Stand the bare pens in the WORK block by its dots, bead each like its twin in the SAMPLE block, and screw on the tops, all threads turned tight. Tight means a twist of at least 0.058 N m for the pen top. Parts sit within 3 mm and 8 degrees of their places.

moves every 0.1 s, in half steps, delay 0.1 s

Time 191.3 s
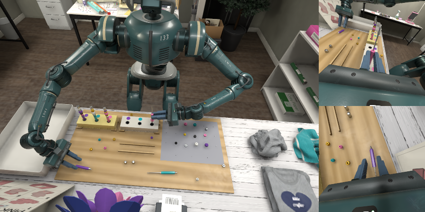C551 R415700327556582490482500402029e388642406 L496682382404526505505500600012e610656421

R500538498 L500532498
R500532500 L500526498
R500518500 L500524500
L500524500
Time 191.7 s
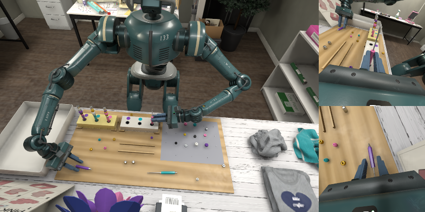C551 R414708327556582490482500402029e391645405 L496688382404526505505500600012e608660422

L502526500
L502526500
L500518500
L500512500
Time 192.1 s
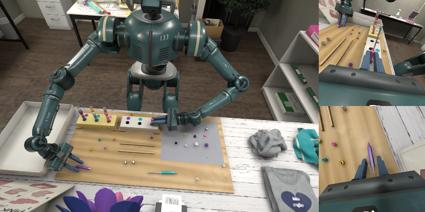C551 R414708327556582489481500402029e391645405 L496693382403526505505500600012e607662423

hold
R500500500
L502506500
hold
hold
